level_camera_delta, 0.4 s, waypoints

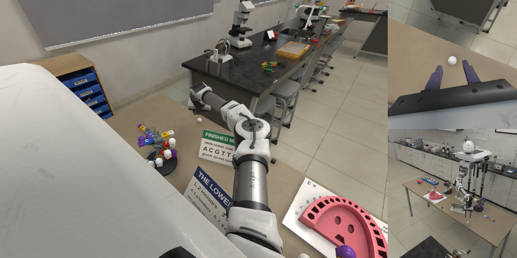R 34 577 749, 5 89 46, 99 2 -14, 48. Base. Head 44 43. Camera 662, 0 68 73, 100 0 0

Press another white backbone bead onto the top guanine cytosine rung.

R493521512503493500500 B500500500
